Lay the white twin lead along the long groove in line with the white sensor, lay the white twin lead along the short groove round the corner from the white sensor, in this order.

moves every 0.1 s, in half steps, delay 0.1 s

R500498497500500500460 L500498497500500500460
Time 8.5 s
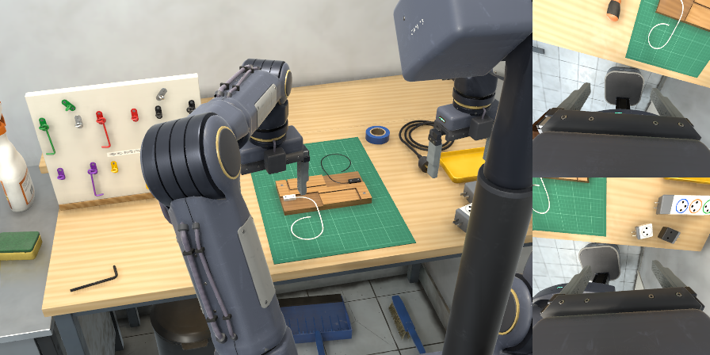C536 R584667480500600500594500534110e618593411 L496667462500600500594500534110e477594387

R486502500500510500460 L497498497500506500460
R462508503500526500460 L493500496500516500460
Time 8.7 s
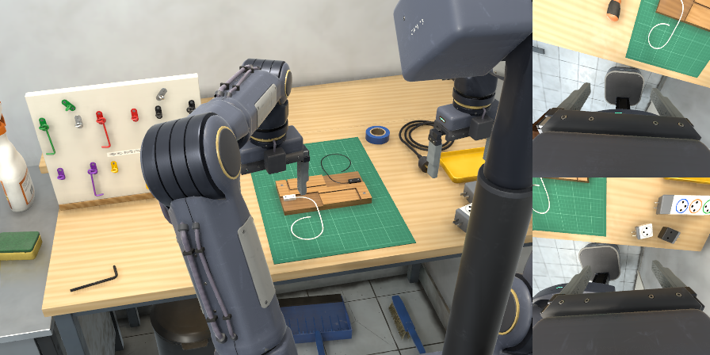C536 R584667480500600500594500533110e618593411 L496667462500600500594500533110e477594387

R433518508500544500500 L487500493500528500460
R412524512500560500460 L485498493500536500460
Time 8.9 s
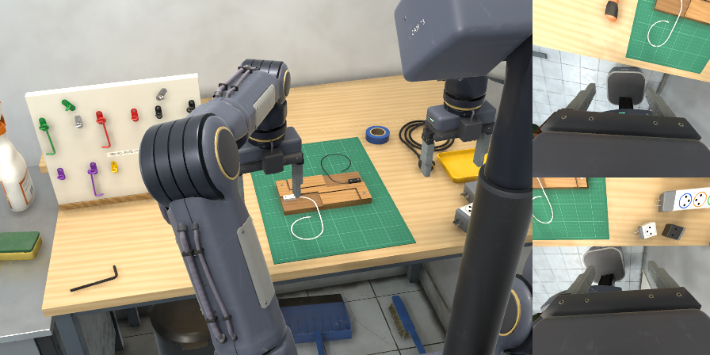C536 R579668481500600500598500521089e617593413 L495667461500600500596500526085e476594387

R399528513500572500460 L483498491500542500460
R402530513501574501460 L482500493500542500460
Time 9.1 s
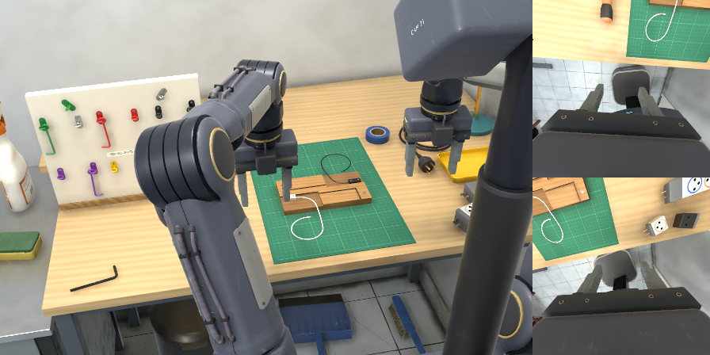C536 R569671483500600499600500497065e615594420 L493667461500600500599500512056e475594386

R405532513503576500464 L483498491500544500460
R409532512501574501500 L482498490500542500466
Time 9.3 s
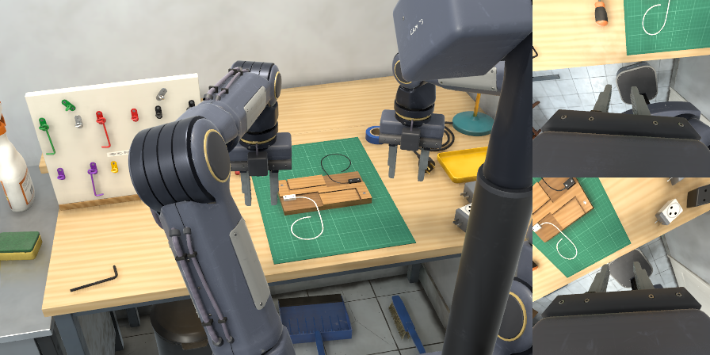C536 R558675485500600500595500469036e610596427 L491667460500600500600500495027e474594385

R411532511500576500500 L482498490500544500500
R416532511500576500500 L483500491500544500500
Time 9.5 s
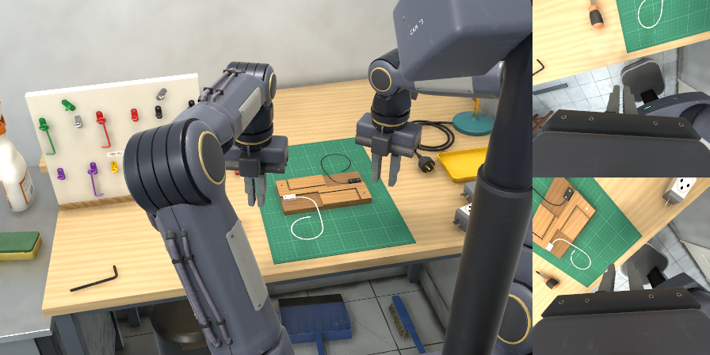C536 R548678486500600500583500444021e605597433 L489667459500600500598500479000e472594384

R421534512501574501500 L483500491500542500500
R425536511501574501500 L485498493500542500500
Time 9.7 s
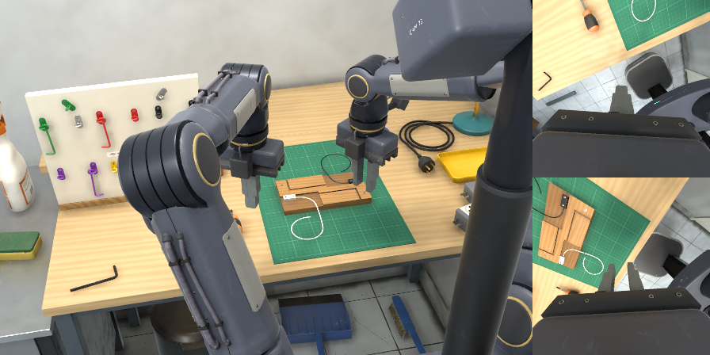C536 R539682488501600499564499423021e597599438 L487667459500600500593500463000e471594383

R429536510501576501500 L483498491500544500500
R431536508501576501500 L483498491500544500500
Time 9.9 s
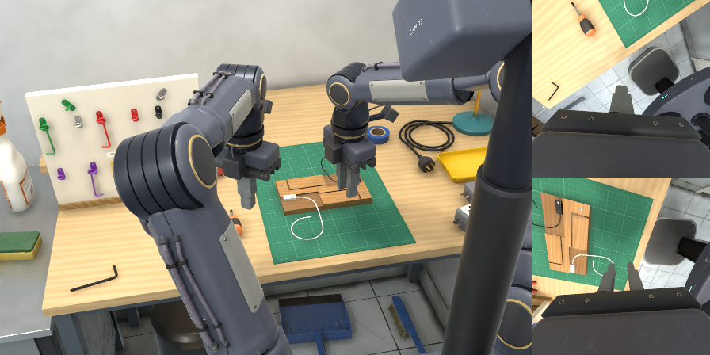C536 R531686489500600499541499409021e590601442 L485667458500600500586500449000e470594383

R436536509501576501500 L485498493500538500500
R440538507500576500500e439526520 L489498494500532500500
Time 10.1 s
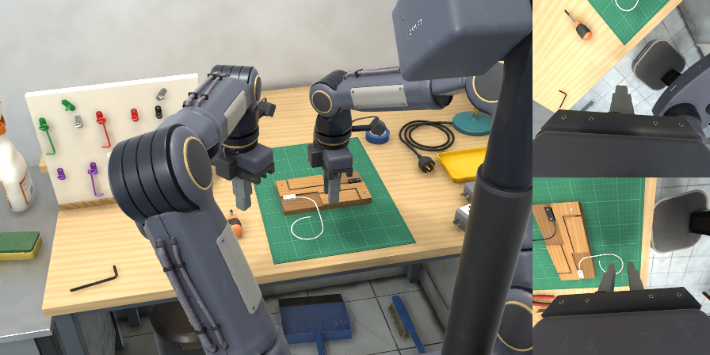C536 R524690490500600500514500401021e583603444 L484667457500600500577500436000e469594382

R445540509500576500500e440528519 L492500494500526500500
R448542506501576501500e438526510 L493500496500518500500
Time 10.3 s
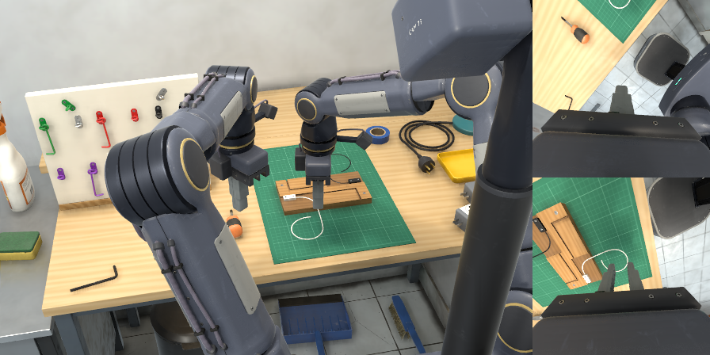C536 R517694491500600499485499401021e576606446 L482667457500600500569499428000e468595381

R457536505503566500500e436518494 L497498497501510501500
R467530504501554499500e430512479 L500498497
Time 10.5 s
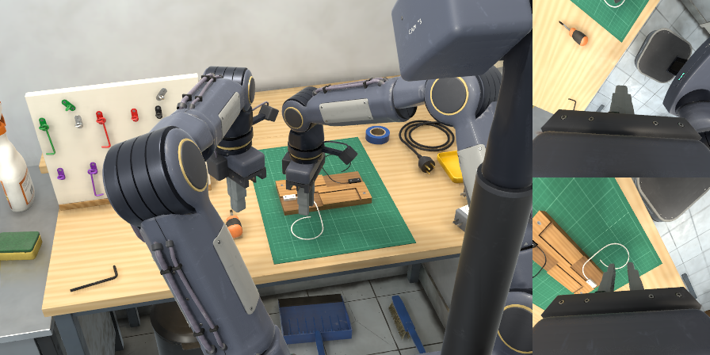C536 R512699492500600499459500409021e570609447 L481667457500600499565499424000e468595381

R474524502500538500500e433510473
R477522502501520501500e449514482
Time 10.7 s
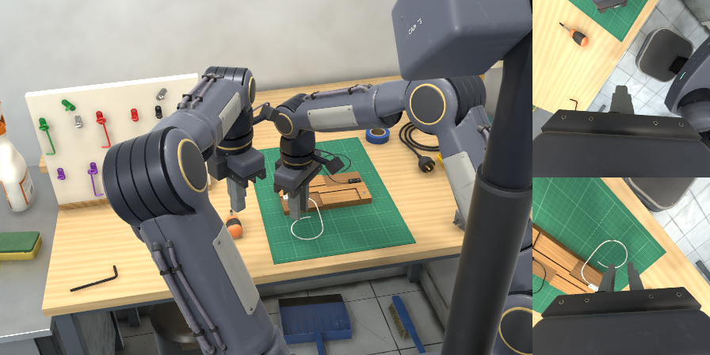C536 R509702493501600499443500418021e562610445 L481667456500600500564500423000e468594380

R484514501501506501500e473512495
R494506500
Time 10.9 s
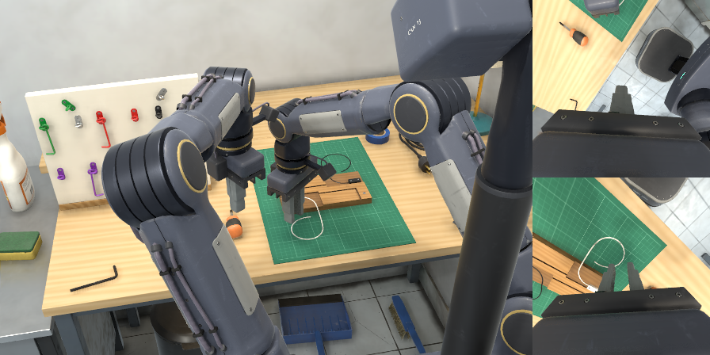C536 R506705493500600500438500421021e556611443 L481667456500600500564500423000e468595380

hold
hold
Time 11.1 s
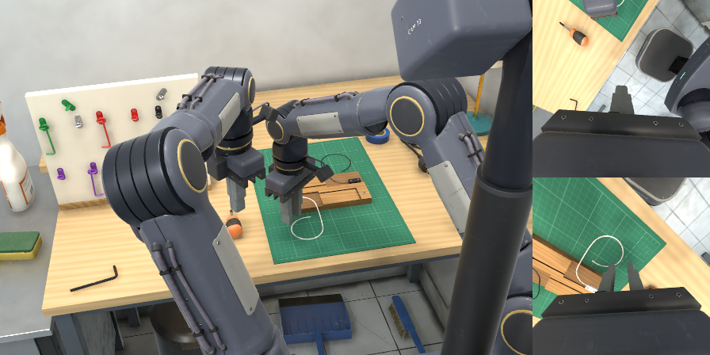C536 R506705493500600500438500421021e555612443 L481667456500600500564500423000e468594380

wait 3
R503498497 L503496497
hold
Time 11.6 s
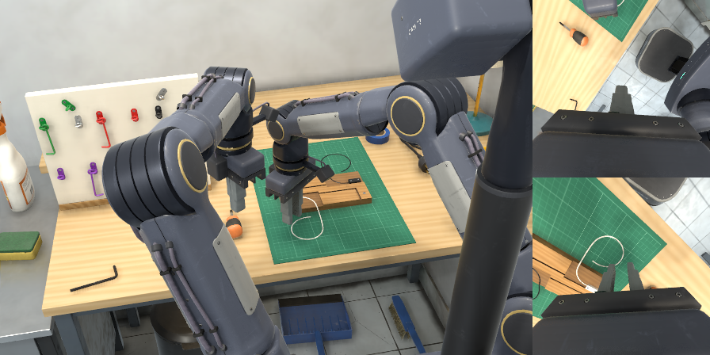C536 R506705493500600500439500421021e555612443 L481667456500600500564500423000e468594380

hold
R501498499
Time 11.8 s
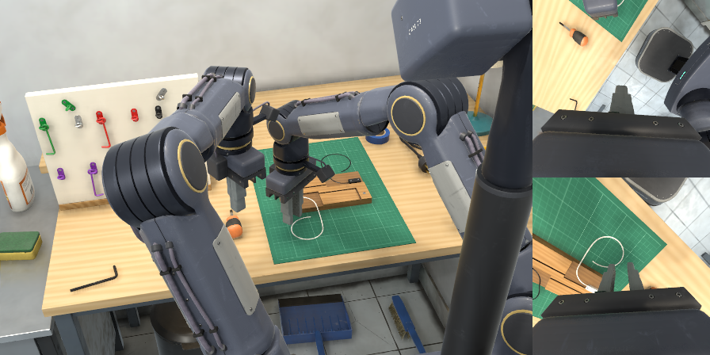C536 R506705493500600500439500421021e555612443 L482667456500600500564500423000e468594380

hold
R501502499
R500520500e486510500
R499538501e473516498
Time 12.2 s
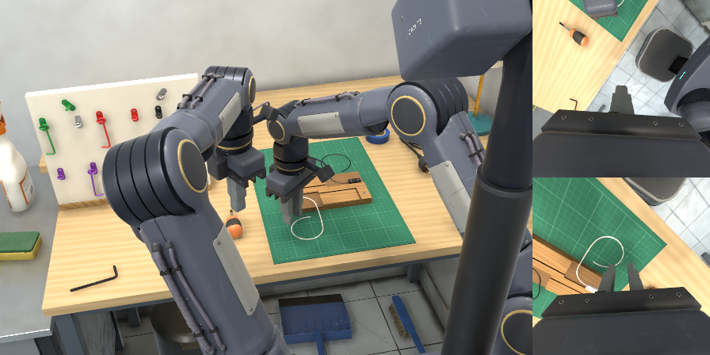C536 R506705493500600500439500421021e555612443 L482667456500600500564500423000e468594380

R497540500e469518496
R501532499e472514494
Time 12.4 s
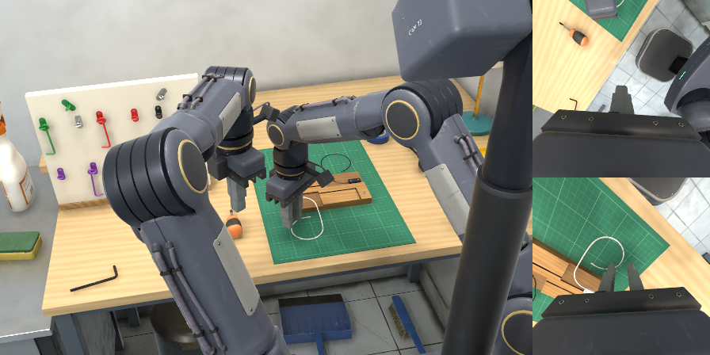C536 R506709493500600500438500421021e553613443 L482667456500600500564500423000e468595380

R503522497e480510494
R501514499e486508497
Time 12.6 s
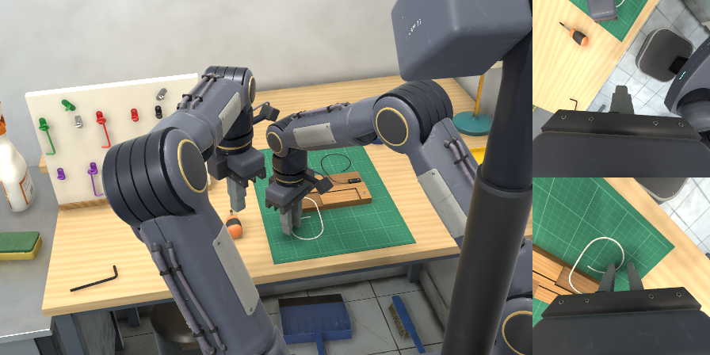C536 R505713493500600500439500421021e550615442 L481667456500600500564500423000e468594380

R501508499
hold
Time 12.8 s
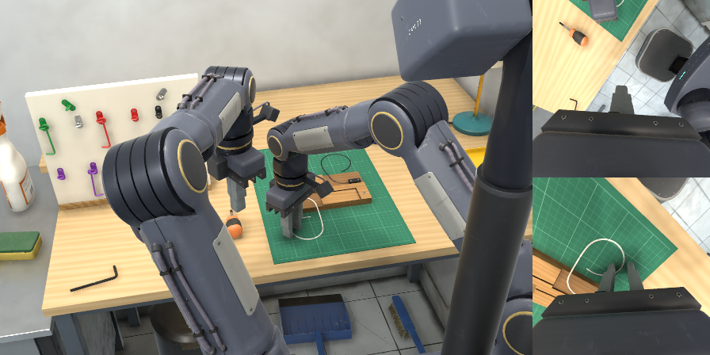C536 R506715494500600500438500421021e548616441 L482667456500600500564500423000e468594380

hold
R501502499500502500478
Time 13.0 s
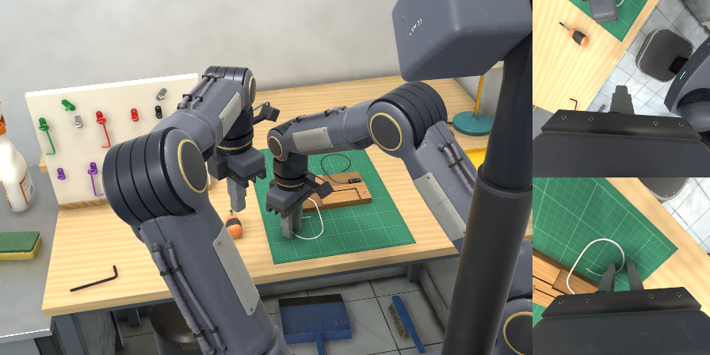C536 R506715494500600500439500421021e548616441 L482667456500600500564500423000e468594380

hold
hold
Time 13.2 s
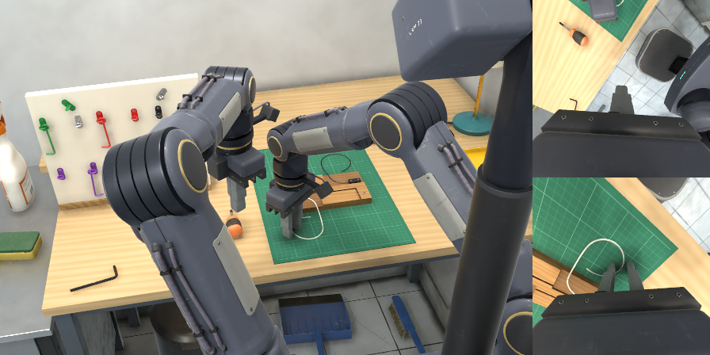C536 R506715494500600500438500422021e548616441 L482667456500600500564500423000e468594380

hold
hold
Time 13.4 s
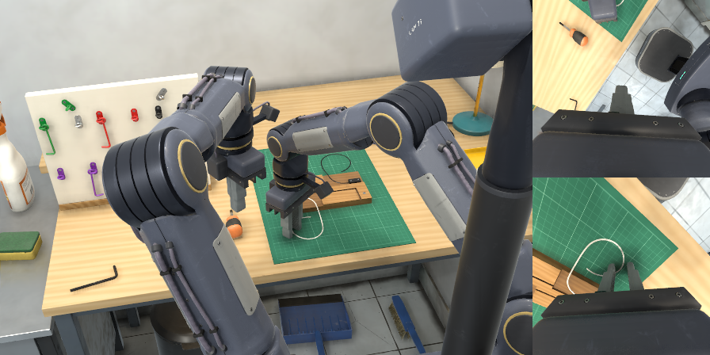C536 R506715494500600501438501422016e548616441 L482667456500600500564500423000e468594380

hold
hold
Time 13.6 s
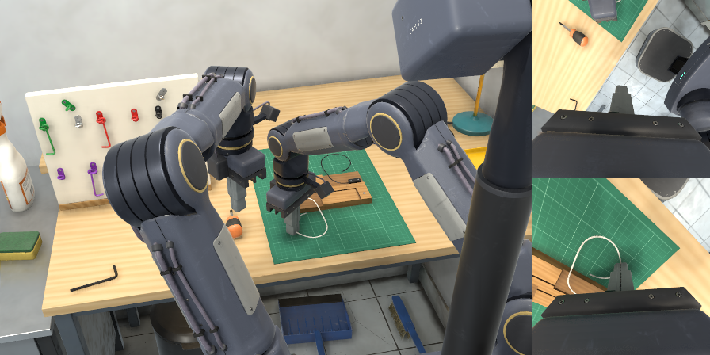C536 R506715494500600501438501422000e548616441 L482667456500600500564500423000e468594380

hold
hold
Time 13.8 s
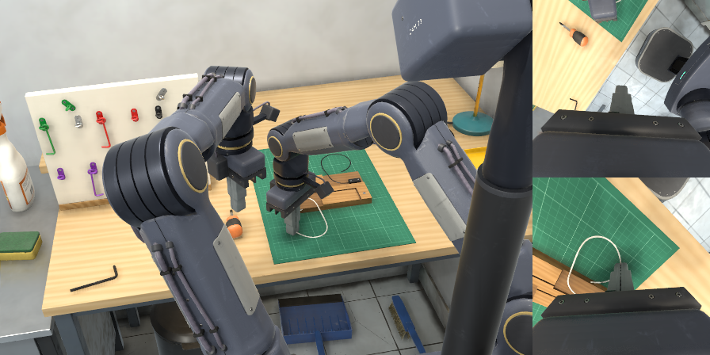C536 R506715494500600501438501422000e548616441 L482667456500600500564500423000e468594380

hold
R499478496499498501500e495494489
R502450496499492501500e500484477
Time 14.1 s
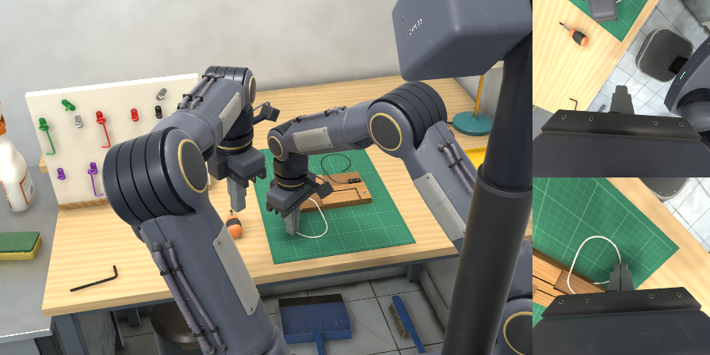C536 R506714494500600500438500422000e548616441 L482667456500600500564500423000e468594380

R512426489500470500500e524468479
R524414482500444500500
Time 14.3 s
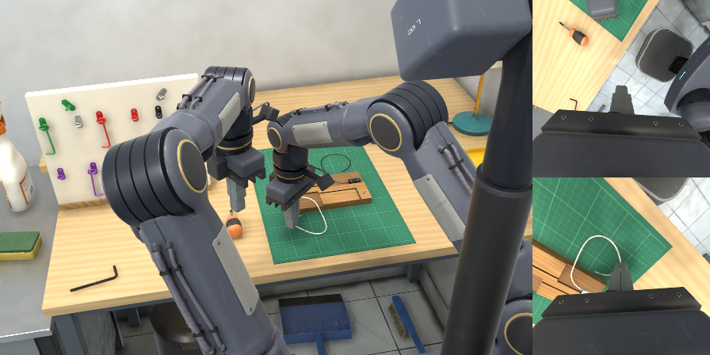C536 R506708493500600500442500419000e548614438 L481667456500600500564500423000e468594380

R533422479500428500500
R537438481500422500500
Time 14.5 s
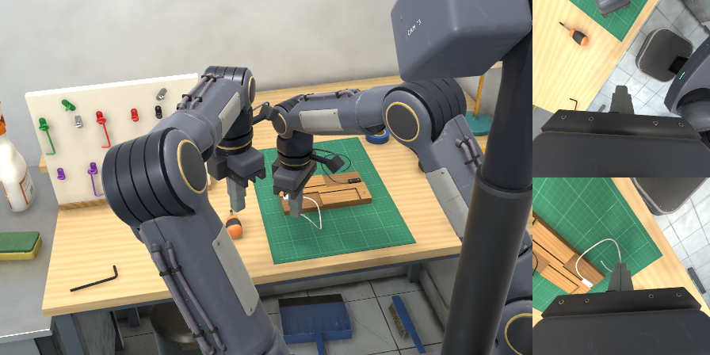C536 R509699491500600500463500407000e553609436 L481667456500600500564500423000e468595380

R540456481500420500500
R546468481499418499500
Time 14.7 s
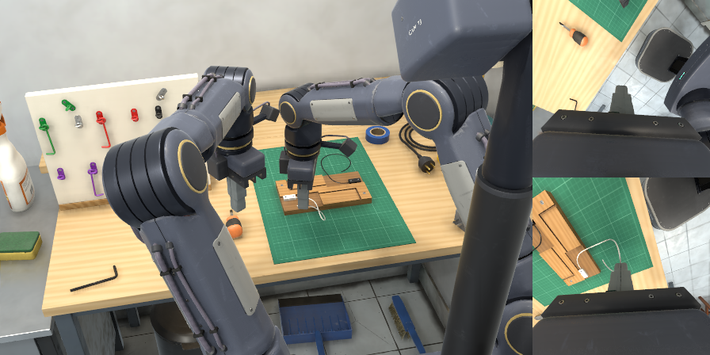C536 R512693489499600500491500400000e559605435 L482667456500600500564500423000e468595380

R551482484499418499500
R554492487500420500500 L504500502
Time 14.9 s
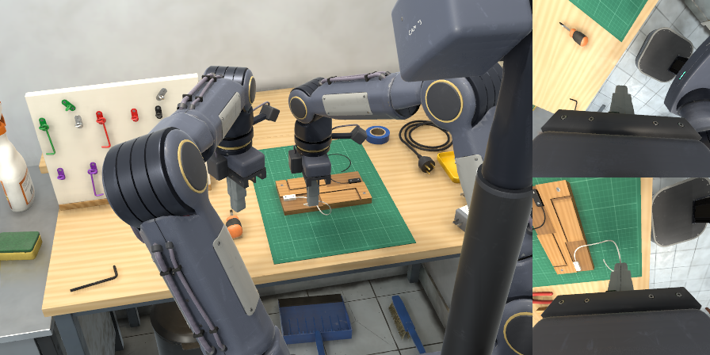C536 R518690487500600500522500403000e565602434 L482667456500600500564500423000e468595380

R557496493500422500500 L515504519503504497500
R561498500500420500500 L529508542504506493500
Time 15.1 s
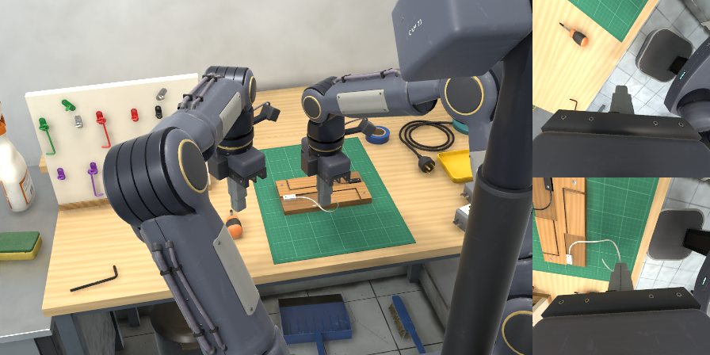C536 R523690486500600500550500413000e571600434 L482667457500600500564500423000e468595381

R562500507500422500500 L544516563506508492500
R563500514500420500500 L556520582507510490500
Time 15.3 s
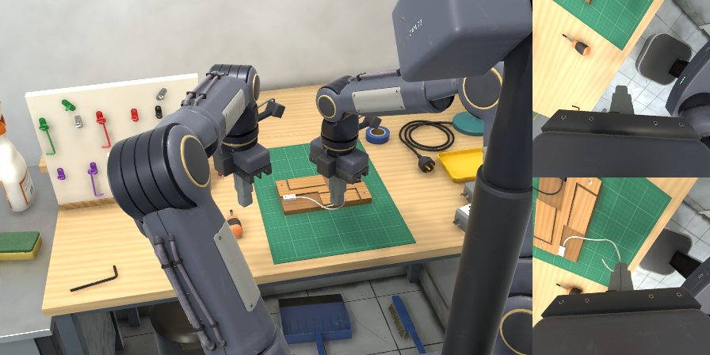C536 R530690487500600500573500432000e577598435 L486668463503600502562500421000e468596384

R563500520499422499500 L562522588510512487500
R564504527501420499500 L565524588510514487500
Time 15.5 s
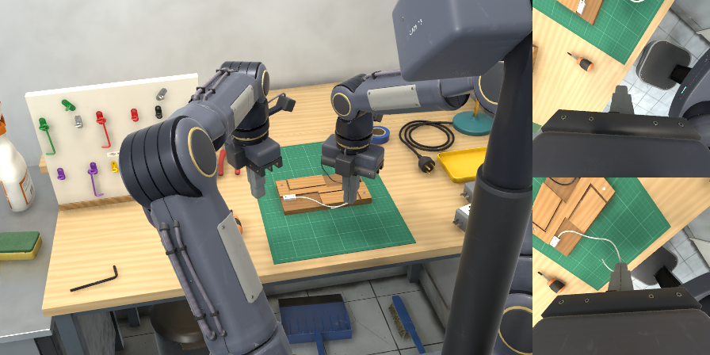C536 R537690489500600500590500456000e583598435 L492671472507600504559499419000e469598392

R562510532504420499500 L562524585510514487500
R560514539506420500500 L562526585510514485500
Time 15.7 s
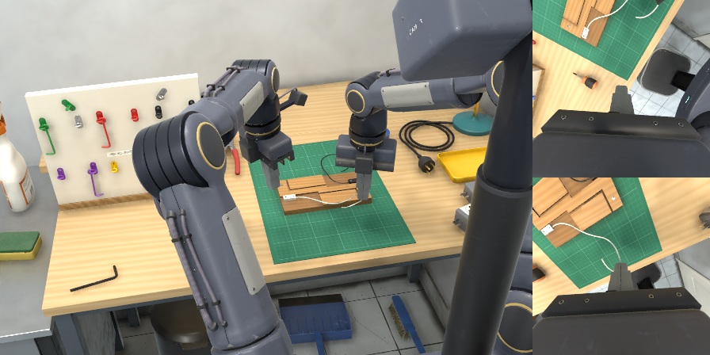C536 R544691492500600501599500485000e588598437 L499674482512599507554500416000e471602401

R557518548508422500500 L563528583512514483500
R555524555511420503500 L566532583510516482500
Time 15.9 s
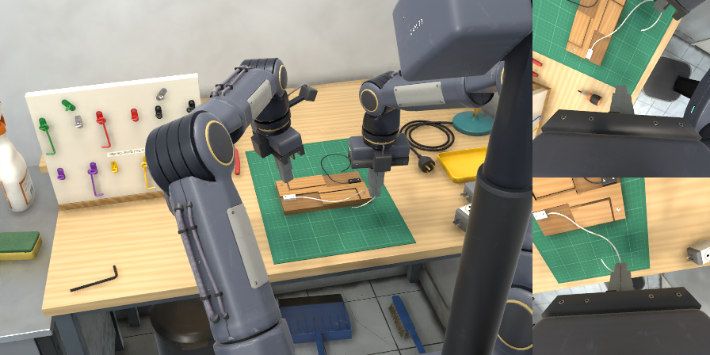C536 R550693497499600503599501514000e592599438 L505677491518598510550499413000e473606409

R548528562513418505500 L568534582510516482500
R542530567511420506500 L566538581512516480500
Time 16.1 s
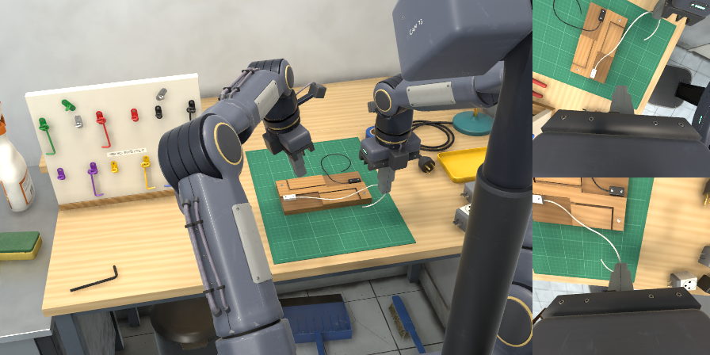C536 R556696503496600507590501543000e596601440 L513680500525596511544499410000e475612417

R535532571510422507500 L566540575512518478500
R531534573507424507500 L566544569510520476500
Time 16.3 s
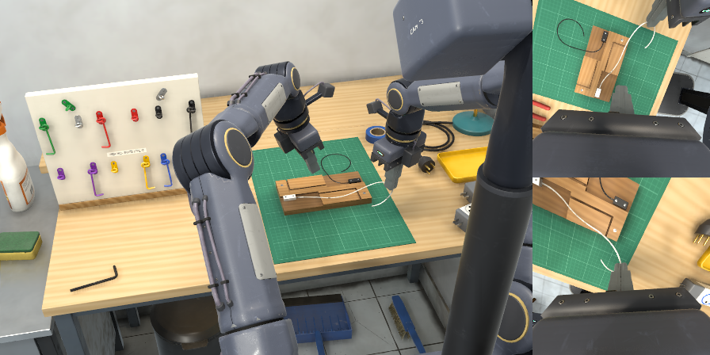C536 R560699511492599508574501567000e600604444 L520685509533593513539499408000e477619424

R523532567506432506500 L569550564509522475500
R512526555504444504500 L569552558510522473500
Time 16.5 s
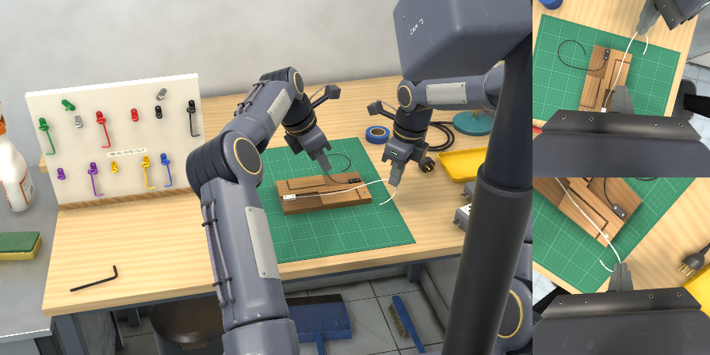C536 R563703519487599507553501585000e603609450 L527690517542590513531499405000e480629432

R503518541503460503500 L560552542508518476500
R502512528503474500500 L548546526505514482500
